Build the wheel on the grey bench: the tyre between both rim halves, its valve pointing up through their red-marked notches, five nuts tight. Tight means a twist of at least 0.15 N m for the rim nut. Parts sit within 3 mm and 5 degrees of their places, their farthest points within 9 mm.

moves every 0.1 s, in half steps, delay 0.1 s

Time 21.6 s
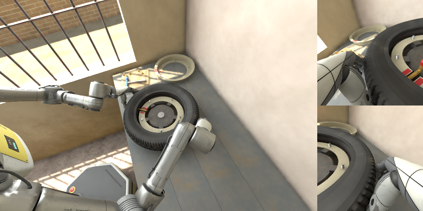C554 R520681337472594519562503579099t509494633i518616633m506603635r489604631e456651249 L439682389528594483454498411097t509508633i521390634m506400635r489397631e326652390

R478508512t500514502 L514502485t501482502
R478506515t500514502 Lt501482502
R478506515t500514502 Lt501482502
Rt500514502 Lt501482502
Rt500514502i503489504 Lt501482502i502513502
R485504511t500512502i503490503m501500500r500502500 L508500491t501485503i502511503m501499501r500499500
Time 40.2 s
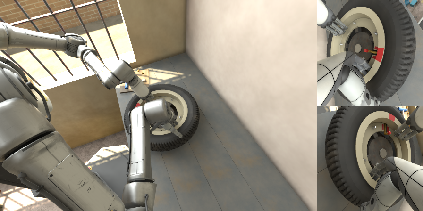C554 R498668332552582475464547580065t512510634i525591635m506591635r489592632e470609241 L456668392497583555437456563064t512490634i525409635m506409635r489407631e374606433

R512508481t500498499i499477498m500496499r500501499 L487512520t500502500i500521498m500505500r500498500
R504504490490502496500t499494500i499481500m500501500r500505500 L492506512509496511500t499505500i500517500m500500501r500495500
R497498497490502499500t499493500i499484501m500504500r500508500 L496502502508496512500t499507500i500513500m500497501r500493500
R492494503492500500500i500486500m500505500r500506500 L500496494506498511500i500511501m500495501r500495500
R490486507i500488500m500506500 L500486492i500508500m501491500
R492468503496500499500i500492500m500505500 L497472494i500505500m501490500
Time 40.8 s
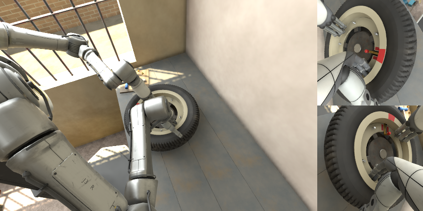C554 R497667333551582472464550579072t511503634i525585637m507596635r489600631e471610244 L457667391491582557438451561070t511497634i525413637m506408636r488400631e379604431

R494444500i500497500 L496456496500498503500i500502500m501491500
R496422502499502499500i500501500 L496438499i500499500m500497500
R499412513500508506500i501507499 L497430500497494500500i500497500
R509416541505522518500i500513499 L502428504487484499500i500490499e508474515
R515428569510536531500i500512499 L505434507480472498500i499489499m500501500e499484516
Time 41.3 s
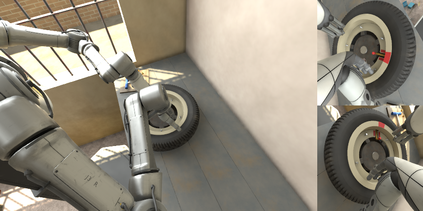C554 R497650335547583470466548580075t511502634i525588636m507599635r489600631e480605248 L457653390489583555436452560075t511497634i525411637m507400636r488400631e380599434

R520444584516546539500i500508499 L503444511473464497500
R521456590519548542500e519532586 L502454513467460494500
R521458590523548543500 L500460511466456490500
R519460588527546541500 L498466511466456487500
R520462587528542540500 L499468510465458484500
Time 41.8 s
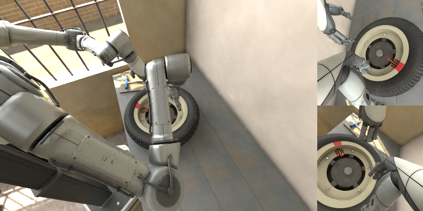C554 R501637359499597476490524597080t511502634i525599635m507599635r489600631e485612270 L458640392480595523415471543080t511497634i524402636m507401636r488400631e373603437

R520464581530538536500 L499470513465460484500
R515472569528532529500 L498472511467462480500
R511480551522524520500 L496476510471466481500
R505486530515514511500 L495482509478474485500
R501492514509508505500 L496488504487482488500
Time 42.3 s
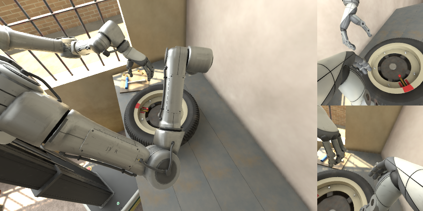C554 R505629379468595503515502599080t511502634i525599635m507599635r489600631e483617281 L459633394494599487401496516080t511497634i524402636m507401636r488400631e360613435

R499498504 L497494500
L499498499499498499500
hold
R497498500
hold
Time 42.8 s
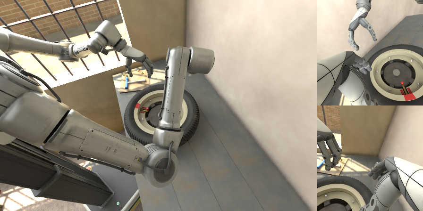C554 R505629380466594506518500598080t511502634i525599635m507599635r489600631e482618281 L459632394498598483400500510080t511497634i524402636m507401636r488400631e358615434

hold
R496498502
hold
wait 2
B499500498
B496499488
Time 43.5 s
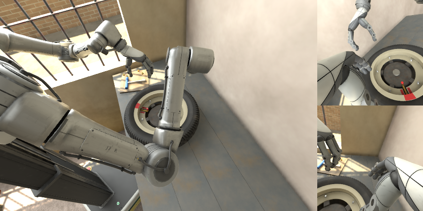C554 R505629380466594506518500598080t511502634i525599635m507599635r489600631e482618281 L459632394498598483401500510080t511497634i524402636m507401636r488400631e358615434

B492499474
R497496494 B487498459
B482498447
B479498438
B477498432
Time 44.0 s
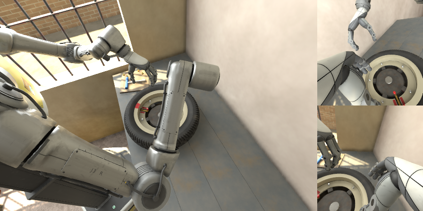C554 R509629348468594512534500594080t511502634i525599635m507599635r489600631e470618255 L466632369495598483404500526080t511497634i524402636m507401636r488400631e373615426

B477497430
L496498504 B478497432
L497498503 B480498439
B483498447
B487499460
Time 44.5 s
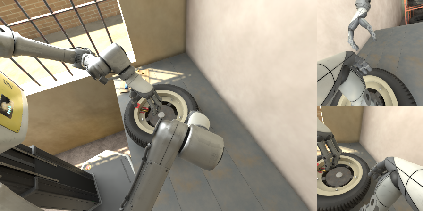C554 R505629306471594519554500584080t511502634i525599635m507599635r489600631e445618221 L468632336492599485412500547080t511497634i524402636m507401636r488400631e391615410

B491499474
B496499489
hold
hold
hold
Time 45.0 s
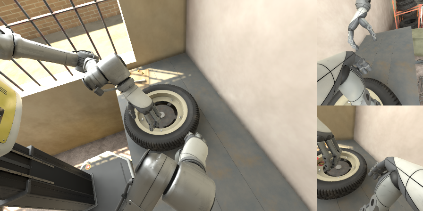C554 R503629294472594520559500581080t511502634i525599635m507599635r489600631e439618215 L467632327491598485415500553080t511497634i524402636m507401636r488400631e394615407

hold
hold
Li500499500m500501499
Lt499503500i498495500m499514497r500508499
Lt499508500i495491500m499538481r499534490
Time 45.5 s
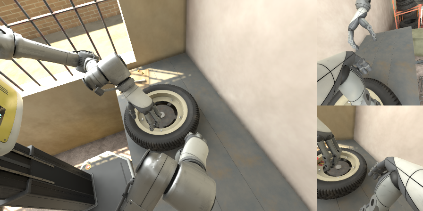C554 R503629294473594520559500581080t511502634i525599635m507599635r489600631e439618215 L467632326491598485415500553079t511498634i524400636m506405635r488403631e394615407

Lt498511500i493489499m500545461r500553464
Lt498509499i494492498m501532452r501542447
Lr502519458
hold
Li500497499m500501496r500501493
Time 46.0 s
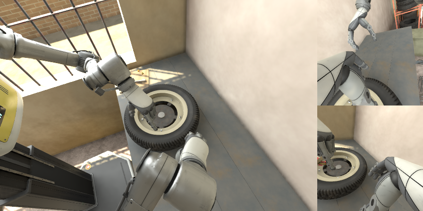C554 R503629294472594520559500581080t511502634i525599635m507599635r489600631e439618215 L467632326491598485415500553072t509510633i516392635m507452582r489457576e394615407

Lr500499496
Lr500499497e495514482
Le482542448
L497498500e476556423
Le475554409
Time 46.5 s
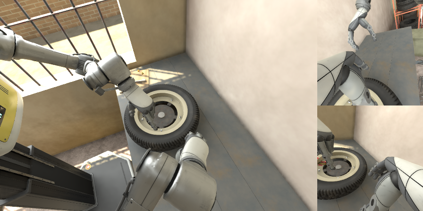C554 R503629294472594520559500581080t511502634i525599635m507599635r489600631e439618215 L467631326491598485415500553072t509510633i516390635m507453581r489457572e391622397

Le476548405
Le479540399
L497500503e485526413
Le492510452
hold
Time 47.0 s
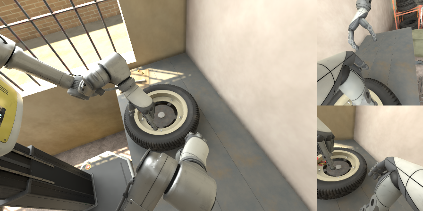C554 R503629294472594520559500581080t511502634i525599635m507599635r489600631e439618215 L467631326491598485415500553072t509510633i516390635m507453581r489457572e385632375

R497498503
hold
hold
L495500512500498500500t501494501i500502501e501500514
L492502523501494499500t502491501i500506500e496500531
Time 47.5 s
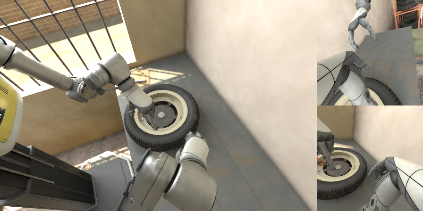C554 R503629294472594520559500581080t511502634i525599635m507599635r489600631e439618215 L467632327491598485415500553072t509510633i516391635m507453581r489457572e385632376

L491504533501492499500t502489500i500509500e492496547
L490508546501492499500t502490500i500510500e490492564
L485514576501486499500t502490498i500509499e476486600
L480518607504478498500t502490495i500510495e455488605
L477522625504474498500t503490491i500510491e438498579
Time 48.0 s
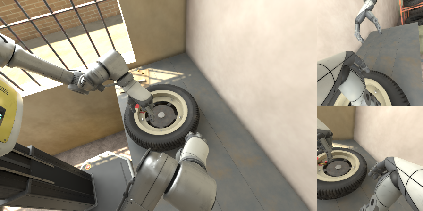C554 R503629294472594520559500581080t511502634i525599635m507599635r489600631e439618215 L465635341493599487410500543047t512492633i517406635m507453581r489457572e378630397

L474524634504470498500t503490490i500509489e429506557
L476524635504470498500t502491493i500509493e428504548
L476526635506472500500t502491497i501509497e432500544
L476526635507472498500i501510500
L476526635507470498500t501496500
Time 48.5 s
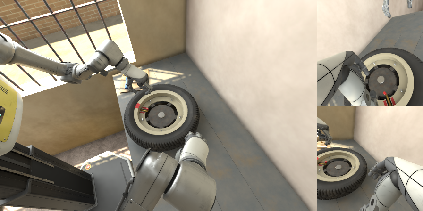C554 R503629294472594520559500581080t511502634i525599635m507599635r489600631e439618215 L459642378498599489402500517023t515476622i517422623m507453581r489457572e358631411

L476524635506470500500t500497500i500505500
L476526635507472501500t500496500i500504500
L476526635507472501500
L477526634507470501500t500496500
L477526634507470501500t500498500i501503499
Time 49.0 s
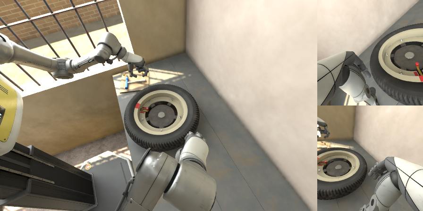C554 R503629294472594520559500581080t511502634i525599635m507599635r489600631e439618215 L453649416500600494401499490014t516471622i518430624m507453580r489457572e345628419

L477526634508470500500t501491498i502510496m500500497r500500497
L477528631507472501500t500498500i499500500m500499500r500500499
L478534624506474500500i499497501m500500501r500500501
L481550600506476500500i499495502
L483566571504480501500r500500501
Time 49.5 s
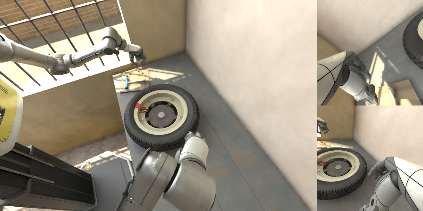C554 R503629294473594520559500581080t511502634i525599635m507599635r489600631e439618215 L448658452500600499407500464009t517467622i518431623m507453580r489457571e340625423

L485576549503484500500
L486576533503488500500
L488562522501492499500
L492546514501494499500
L496524507
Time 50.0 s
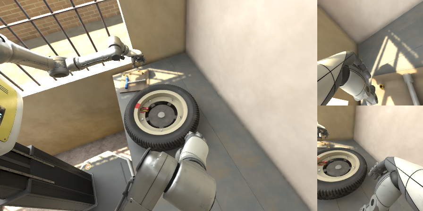C554 R503629294473594520559500581080t511502634i525599635m507599635r489600631e439618215 L444676463500600500412500453010t517468622i518431624m507453580r489457572e340628419

hold
L500498497
hold
hold
hold
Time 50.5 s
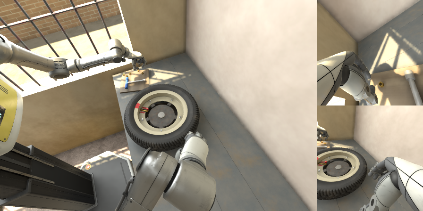C554 R503629294472594520559500581080t511502634i525599635m507599635r489600631e439618215 L444678464500600500412500453010t517468622i518431624m507453580r489457572e340628419

hold
L500498497
hold
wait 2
L501514496
L504528490
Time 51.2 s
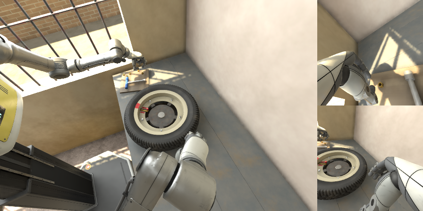C554 R503629294473594520559500581080t511502634i525599635m507599635r489600631e439618215 L445681463500600500412500453010t517468622i518431624m507453580r489457572e341629418

L504534487
L502534489
L500530494
L499522499
L499512499
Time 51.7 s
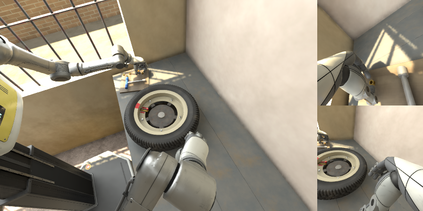C554 R503629294472594520559500581080t511502634i525599635m507599635r489600631e439618215 L446688461500600500412500453010t517468622i518431624m507453580r489457572e343630415

hold
hold
Lt500499500i500502500
Lt501496500i501505500
hold
Lt501496500i501505500
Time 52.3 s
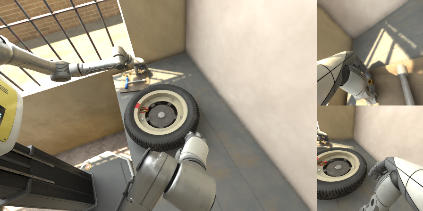C554 R503629294472594520559500581080t511502634i525599635m507599635r489600631e439618215 L446689461500600500412500453005t517465622i519434624m507453580r489457572e343631415

Lt501496500i500505500
Lt501496500i500505500
Lt500499500i500502499m500500499r500500499
Lt500496498i501504497m500500497r500500497
Lt500496498m500500496r500500497
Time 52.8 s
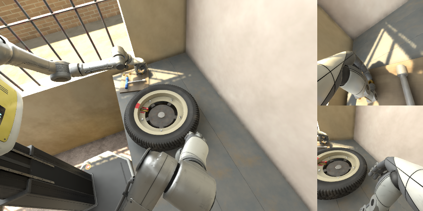C554 R503629294472594520559500581080t511502634i525599635m507599635r489600631e439618215 L446689461500600500412500453001t518463622i519437624m507453578r489457569e343631415

Lt501494499i501506498r500500497
Lt500495499m500500497r500500497
Lt500495499m500500497r500500497
Lm500500497r500500497
L497496500t500495498m500500497r500499497
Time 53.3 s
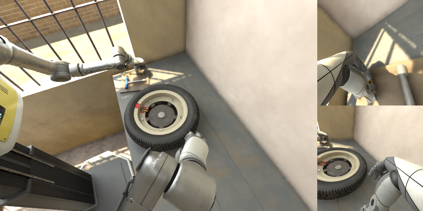C554 R503629294472594520559500581080t511502634i525599635m507599635r489600631e439618215 L446689461500600500412500453001t518462622i519438624m507453574r489457565e343631415

L497488500
L499476499t500495498m500499497r500499498
L502458491500502500500
L504442484500504500500
L506422476500506500500
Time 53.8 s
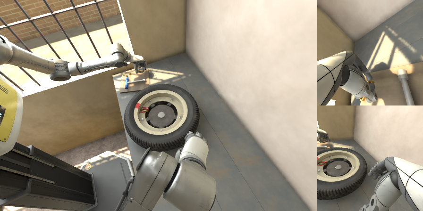C554 R503629294472594520559500581080t511502634i525599635m507599635r489600631e439618215 L446680460500600500411500454001t518462622i519438624m507452570r489455562e341630417

L509406467499508501500
L515402454499510501500
L519410438500512500500
L526440407500514500500
L535470377499516501500
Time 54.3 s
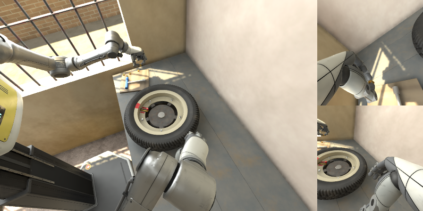C554 R503629294472594520559500581080t511502634i525599635m507599635r489600631e439618215 L451658444500600501407501463001t518463622i519438624m507452570r489455562e343628419

L540490363499518501500
L538498361500518500500
L537500360499516499500
L537498360497516500500
L537498360499518501500
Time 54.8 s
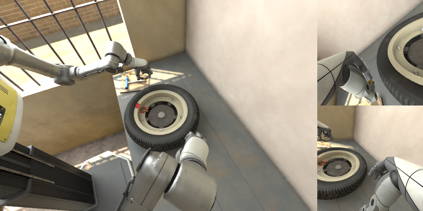C554 R503629294472594520559500581080t511502634i525599635m507599635r489600631e439618215 L463657402500600500402500479001t518463622i519438624m507452570r489455562e354634406

L537500363500518500500
L537498363499518499500
L536498361497516500500e556502451
L536498361500516500500e564486480
L537498363500518500500e572472504
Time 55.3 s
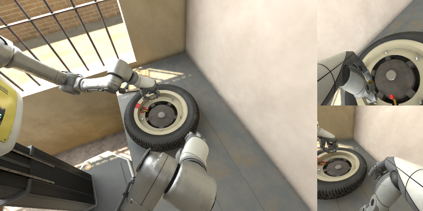C554 R503629294472594520559500581080t511502634i525599635m507599635r489600631e439618215 L472657367499600501400500494001t518462622i519438624m507452570r489455562e369635393

L537498365499518499500e581462510
L534504371496516499500e588452513
L523526404497512500500e567462510
L513548444497508500500e531486493
L503554476e502504486
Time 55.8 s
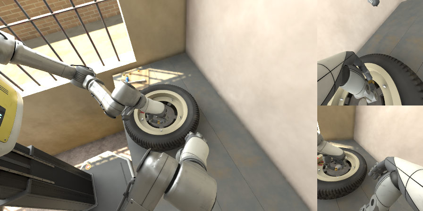C554 R503629294472594520559500581080t511502634i525599635m507599635r489600631e439618215 L481664337499600501400499507001t518462622i519438624m507452570r489455562e387627394

L498546496e491508492
L496526504
L497508503
hold
hold
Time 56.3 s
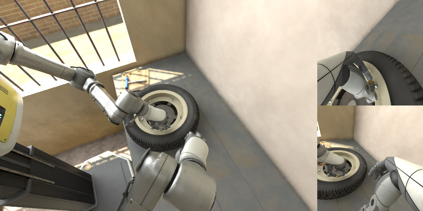C554 R503629294472594520559500581080t511502634i525599635m507599635r489600631e439618215 L481670337499600500400499507001t518463622i519438624m507452570r489455562e385628392

hold
hold
L496498504
hold
hold
hold
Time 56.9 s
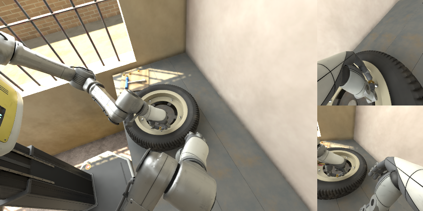C554 R503629294472594520559500581080t511502634i525599635m507599635r489600631e439618215 L480670338499600500400499507001t518463622i519438624m507452570r489455562e385628393

L499504501
L499512501
L499514501
L499514501
L497514500
L497510500t500496499i500504498r500499500
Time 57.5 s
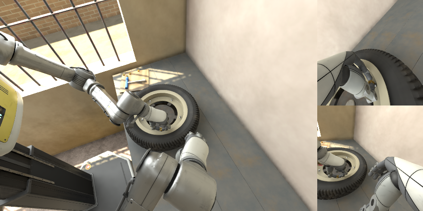C554 R503629294472594520559500581080t511502634i525599635m507599635r489600631e439618215 L481673338499600500400499507001t518463622i519438624m507452570r489455562e384629392

L497506500t500499500i500501500
Lt500501500i500499500r500501500
Lr500501500
Lt500501500i500499500
Lt500501500i500499500
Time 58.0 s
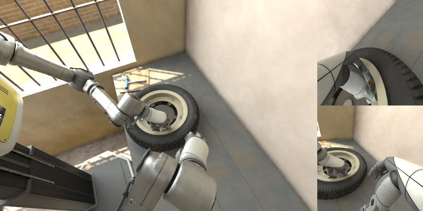C554 R503629294472594520559500581080t511502634i525599635m507599635r489600631e439618215 L481674338500600500400500507003t517464622i519437624m507452570r489456562e384629392

Lt500503500i500497500
Lt500502500
Lt500501500i500497500
Li500497500
hold
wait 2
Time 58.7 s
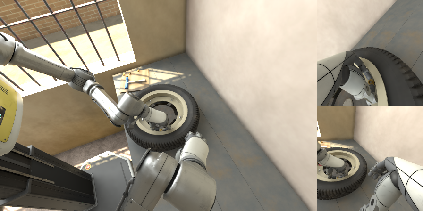C554 R503629294472594520559500581080t511502634i525599635m507599635r489600631e439618215 L480675338500600500400500507007t517466622i519434624m507452570r489456562e384629392

L497472500t500502500i500494500m500500502r500500502
L499444501i500493500m500501506r500501505
L496424507501498499500i500497500m500500507r500501506
L491418522503496500500t500501500i499501500m500500506r500501506e517482523
L476442565504486501500m500500504r500500504e493488540
